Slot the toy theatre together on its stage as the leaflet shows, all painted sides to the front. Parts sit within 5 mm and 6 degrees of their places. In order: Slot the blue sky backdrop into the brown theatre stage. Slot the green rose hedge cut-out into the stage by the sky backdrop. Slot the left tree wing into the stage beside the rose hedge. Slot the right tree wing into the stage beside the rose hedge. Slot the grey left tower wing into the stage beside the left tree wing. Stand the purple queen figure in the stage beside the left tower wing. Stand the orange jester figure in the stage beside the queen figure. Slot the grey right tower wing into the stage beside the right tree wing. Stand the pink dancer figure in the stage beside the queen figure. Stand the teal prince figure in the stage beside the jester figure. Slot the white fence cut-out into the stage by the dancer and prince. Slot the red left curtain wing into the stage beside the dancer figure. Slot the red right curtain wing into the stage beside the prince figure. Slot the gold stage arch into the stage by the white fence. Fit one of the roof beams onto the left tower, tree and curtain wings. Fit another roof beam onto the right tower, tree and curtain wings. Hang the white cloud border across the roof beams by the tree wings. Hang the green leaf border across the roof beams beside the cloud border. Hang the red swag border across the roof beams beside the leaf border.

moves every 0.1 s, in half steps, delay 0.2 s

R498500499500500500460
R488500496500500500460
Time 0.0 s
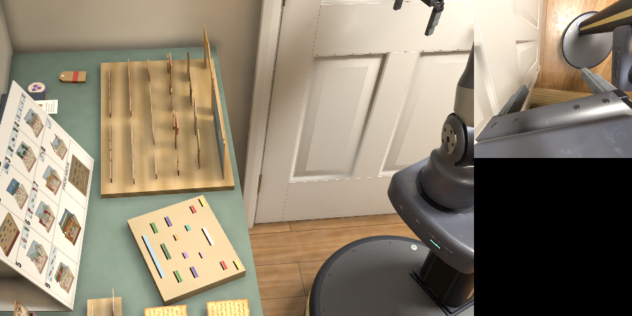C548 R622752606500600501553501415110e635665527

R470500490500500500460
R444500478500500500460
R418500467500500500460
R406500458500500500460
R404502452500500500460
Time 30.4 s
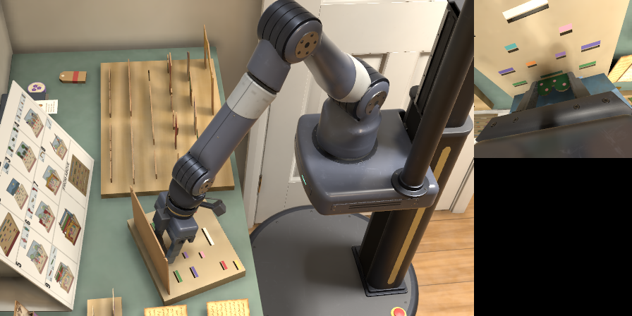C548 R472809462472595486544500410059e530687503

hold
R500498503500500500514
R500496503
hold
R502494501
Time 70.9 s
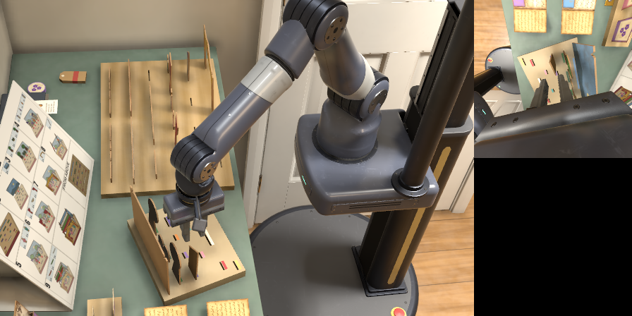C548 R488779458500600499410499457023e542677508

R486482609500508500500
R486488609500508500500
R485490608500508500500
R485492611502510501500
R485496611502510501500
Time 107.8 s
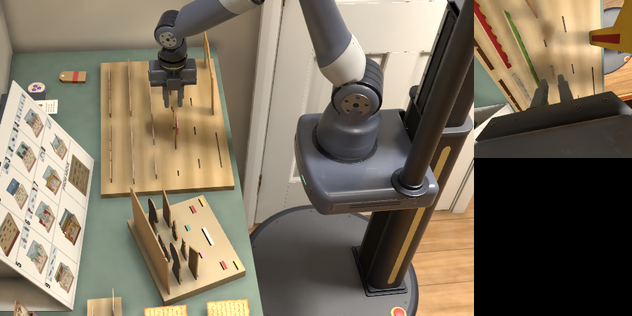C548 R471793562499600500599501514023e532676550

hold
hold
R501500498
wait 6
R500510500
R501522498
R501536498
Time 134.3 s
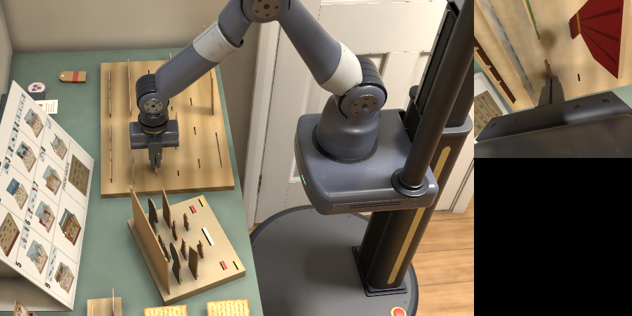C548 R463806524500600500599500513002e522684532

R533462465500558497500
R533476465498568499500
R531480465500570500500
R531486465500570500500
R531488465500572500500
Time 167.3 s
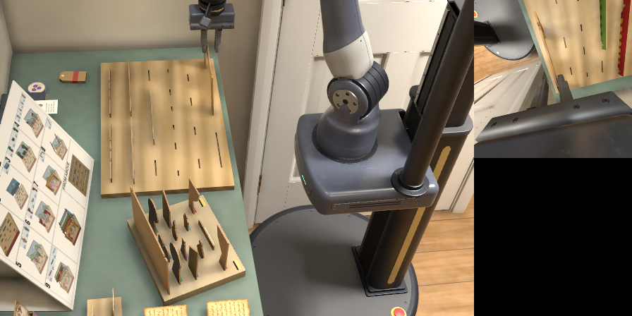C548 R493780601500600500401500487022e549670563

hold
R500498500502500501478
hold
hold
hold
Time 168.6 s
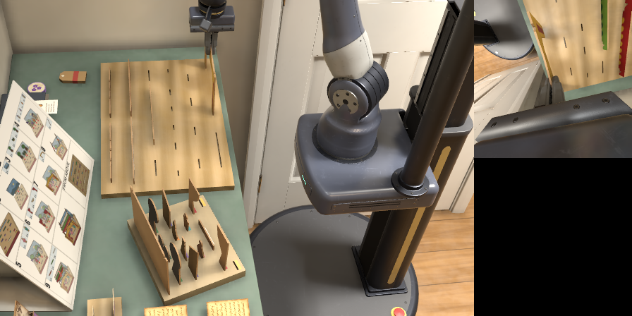C548 R493779601499600501401499486003e550670562

R515422459500486500500
R522428437498474499500
R526444425498456499500
R527462423500440500500
R526476427500434500500
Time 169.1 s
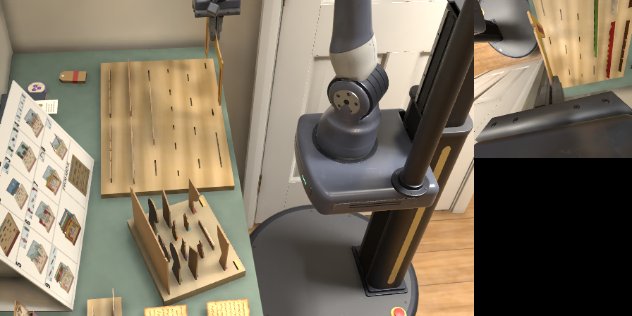C548 R497760590499600500404499472003e564664550

R523480428498432499500
R522486427498430499500
R522490427500432500500
R522492427500432500500
R519494427498432499500
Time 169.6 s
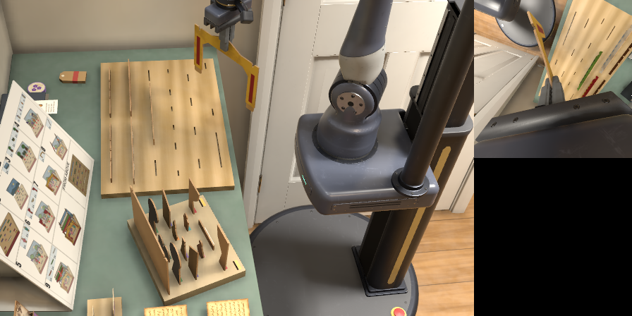C548 R504755570499600501439500421003e578662542

R515498426498434499500
R513500425498432499500
R512500427500432500500
R510500426500432500500
R509502424497434500500
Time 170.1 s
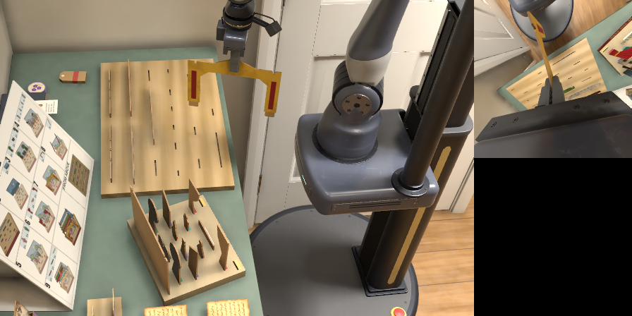C548 R508754551499600500493500400003e586662540

R506504425498434499500
R500504426500432500500
R499504424500432500500
R496506425498432499500
R493506425498432499500
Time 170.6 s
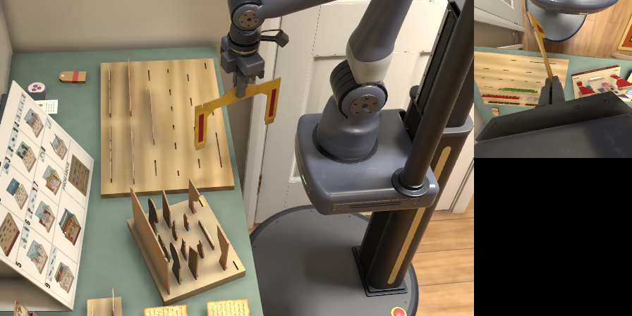C548 R511754530499600501555501417003e588663543

R491508424497434500500
R491508424499432502500
R489510424500432500500
R485512427500432500500
R485516427498432499500
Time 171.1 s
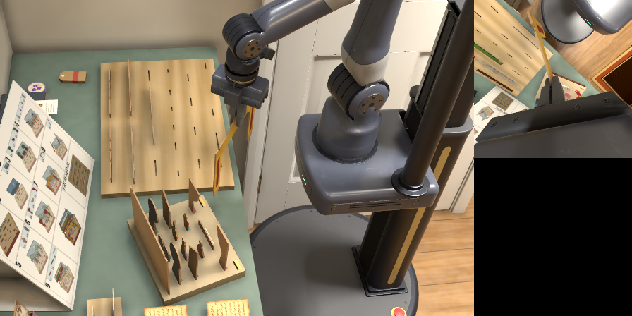C548 R509757507499600500596501473003e577662540

R485520427498434499500
R481528421499438502500
R479536420499446502500
R481548434500466500500
R486558452498486499500
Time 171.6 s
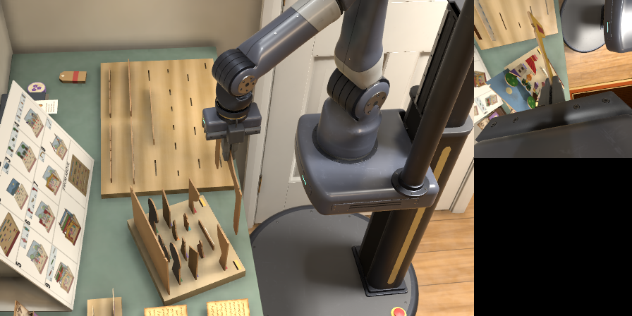C548 R505763485499600500594501534003e563665529

R493552475
R498536493499500502500
R500518503
hold
hold
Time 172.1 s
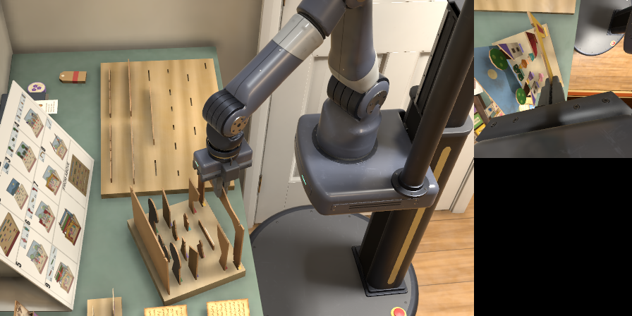C548 R502775476499600500590501544003e556668521

hold
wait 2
R502498504
hold
R500498503
hold
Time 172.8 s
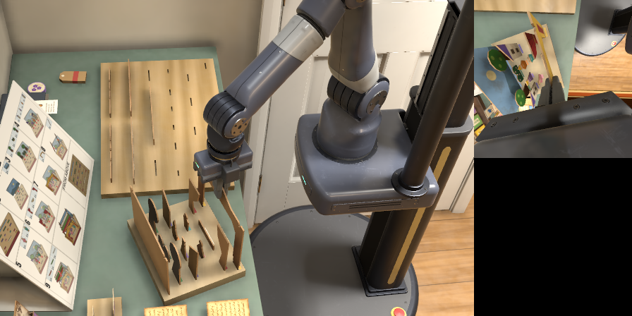C548 R502776477499600500590501544003e556668521

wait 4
R500500503498500499505
R499504502
R500508500
R500510500
R499512502
R497514500500500497500
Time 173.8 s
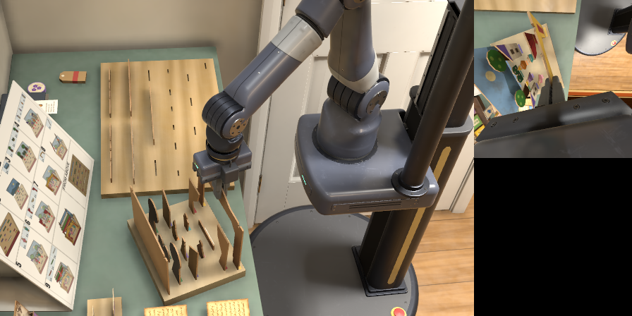C548 R502777477499600499590501544003e555668521

R497514500501500496500
R497512500
R499506502
hold
hold
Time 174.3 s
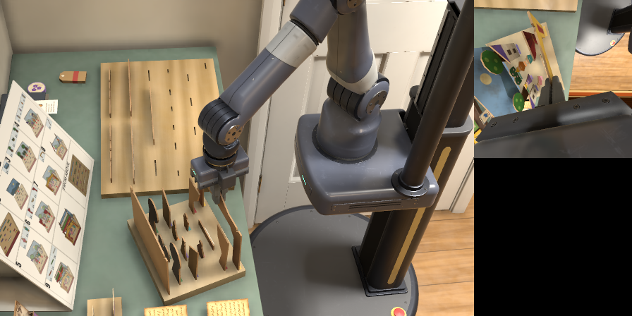C548 R501780476501600500590499544003e552669519

R500500503500500500513
hold
R502498501
R502494501
R502478501
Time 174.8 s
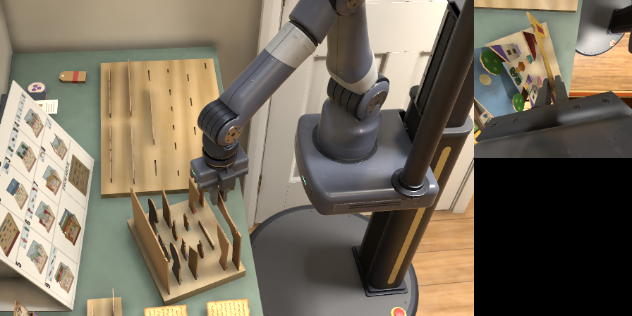C548 R501781476502600500590499544016e552670519

R499462504500500500506
R491448516
R479444532
R464456558500502500500
R451474580500504500500
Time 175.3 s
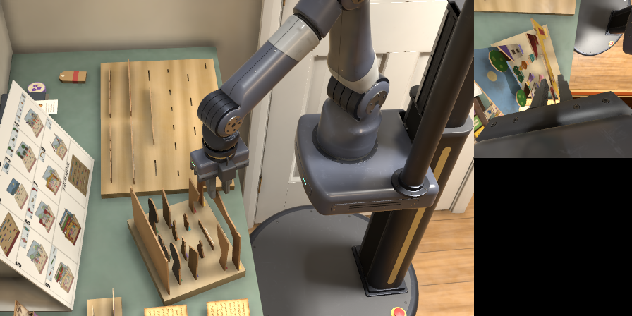C548 R501773478501600500590499544022e555668522

R442488592500508500500
R441498593502508501500
R441504593502508501500
R441508593502508501500
R442512592500508500500
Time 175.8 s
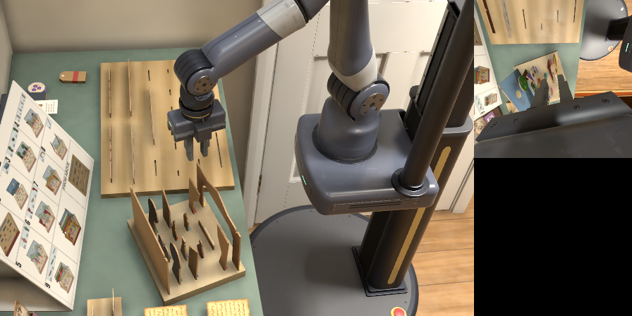C548 R486767500501600500592499539022e552667530

R442514592499508502500
R442516592500508503500
R443516590502508501500
R443518590502508501500
R443520590502508501500
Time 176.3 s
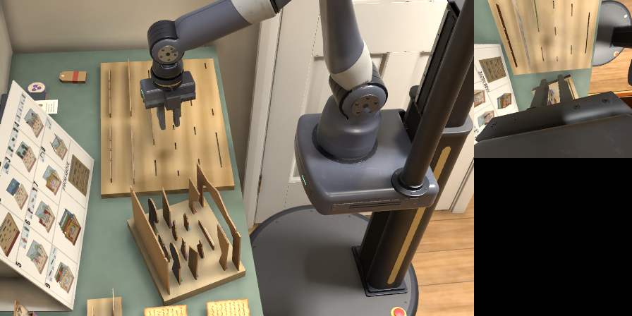C548 R471770523501600499594499533022e543670535

R442520592502510501500
R441522590500510503500
R443522590500508503500
R445524591502508501500
R446526590502508501500
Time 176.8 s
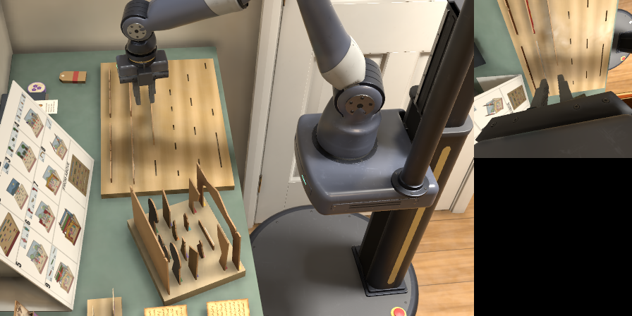C548 R454776547500600500597500525022e529678544

R445528588500508503500
R449532586500508503500
R447536588500508500500
R448542584500506500500
R452550579502504501500
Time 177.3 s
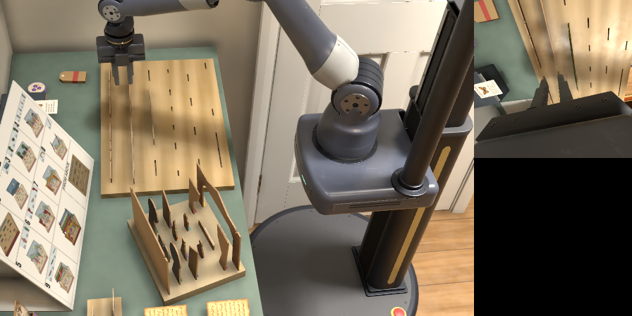C548 R439783572500600500598500517022e515691556

R462560564
R474562545
R486552522
R498536506
R503518500
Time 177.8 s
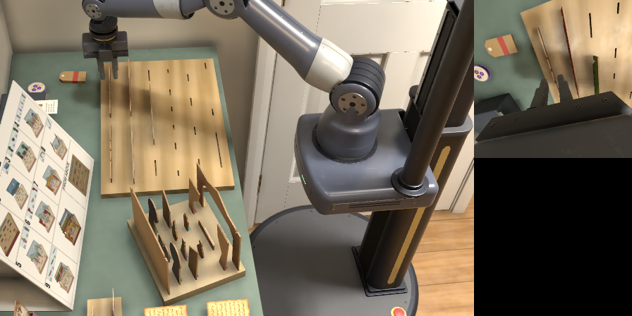C548 R427798591500600500599500514022e503711566

hold
hold
hold
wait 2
R502498497
hold
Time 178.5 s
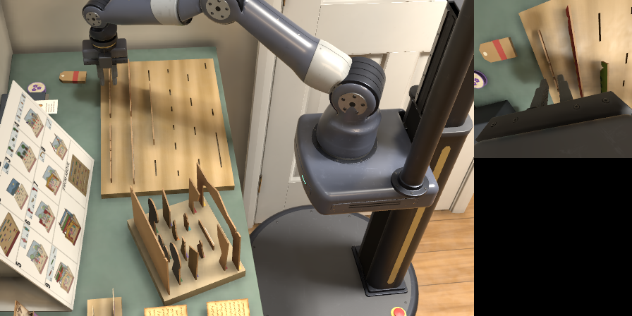C548 R426803592500600501599500514022e501714567

hold
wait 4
R503514500
R504530498
R504536498
R503530500499500502500
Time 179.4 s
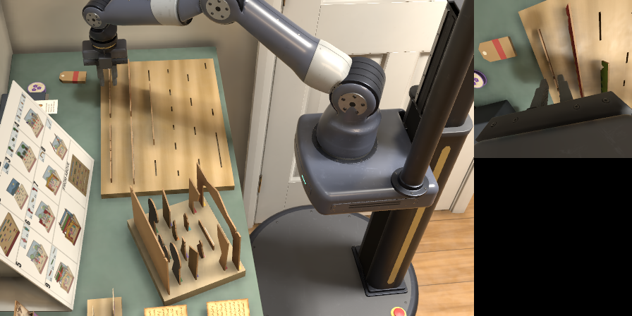C548 R426805591500600501599500514022e501714567

R503516500
hold
hold
R500498500500500500478
hold
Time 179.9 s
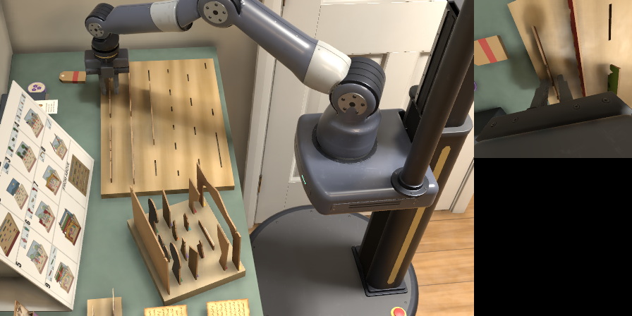C548 R427811591499600500599501514022e500717567

hold
R503498500
hold
hold
R503486500
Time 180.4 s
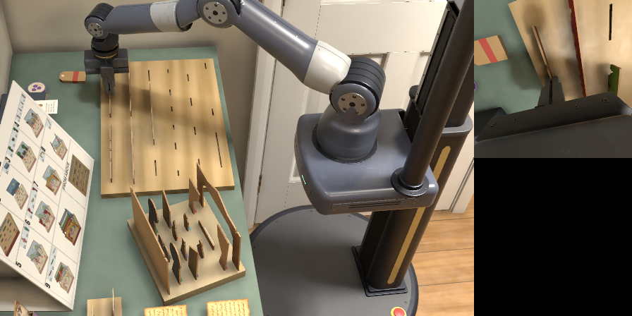C548 R427811591499600500599501514003e500717567

R502468497
R509446484
R517434467500502500500
R527432443500506500500
R536440425500510500500
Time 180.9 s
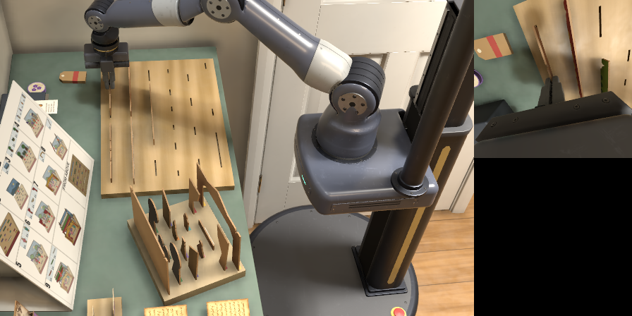C548 R428803589499600500599501514003e502713566

R541446414500516500500
R542454409498522499500
R542460409498526499500
R543464408498526499500
R544466406500526500500
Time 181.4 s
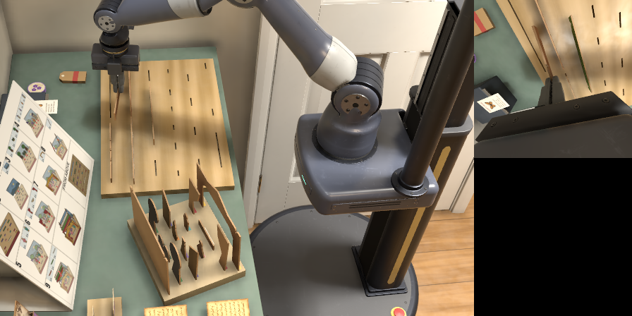C548 R438789567499600500600501499003e512694555

R543468405500526500500
R544470406498526499500
R544472406498528499500
R544474406498528499500
R544476406498526499500
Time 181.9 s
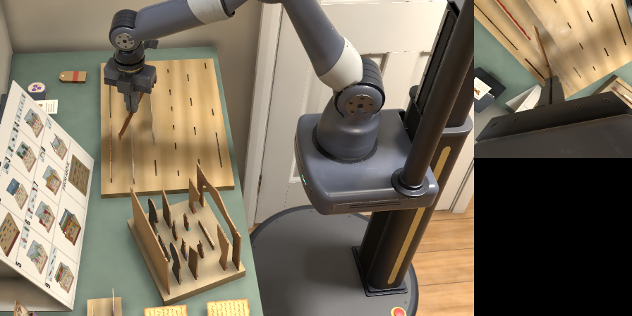C548 R450780541499600500597501474003e523682543

R543476408500526500500
R543476405500526500500
R543476405498528499500
R544478406498528499500
R544478406498526499500
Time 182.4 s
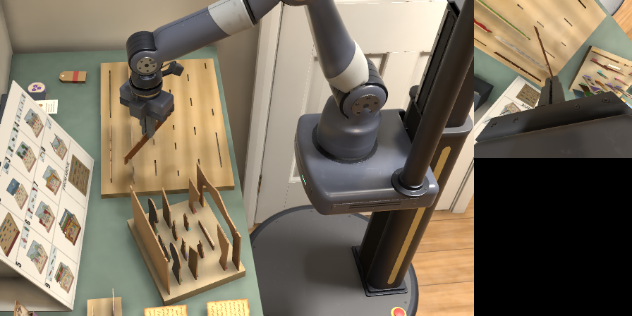C548 R463773512499600500585501448003e536674530

R544478406500526500500
R543480405500528500500
R544480403498528499500
R544482406498528499500
R544484406499528502500
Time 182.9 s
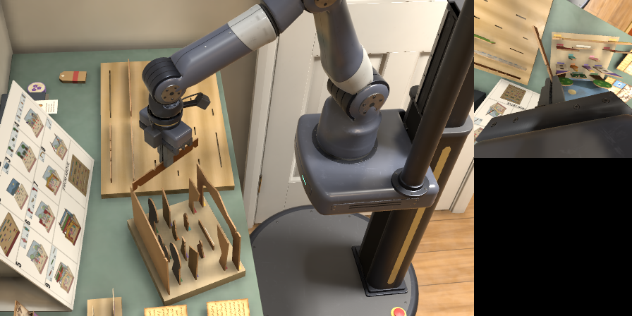C548 R475768486500600500569500428003e543672522

R544488403499528502500
R544490403498526499500
R544494403498524499500
R542502409498520499500
R536518425498512499500
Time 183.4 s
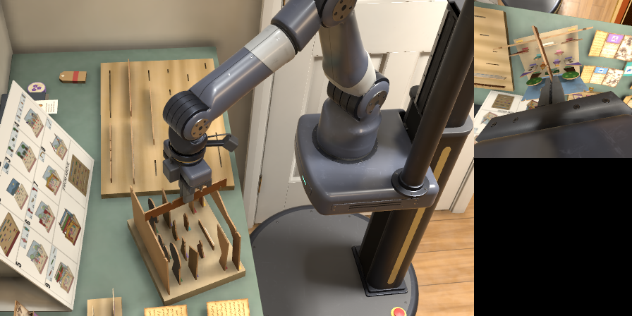C548 R488765459499600500549500413003e546674512

R528530446
R514532471499502502500
R505530494
R500518503
hold
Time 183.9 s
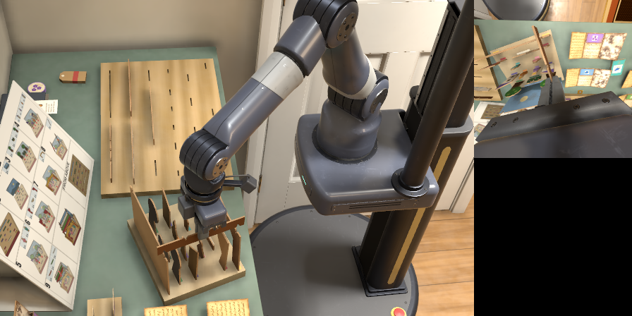C548 R494772446499600500544500410003e545678504

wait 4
R502498504
R501500506
hold
hold
hold
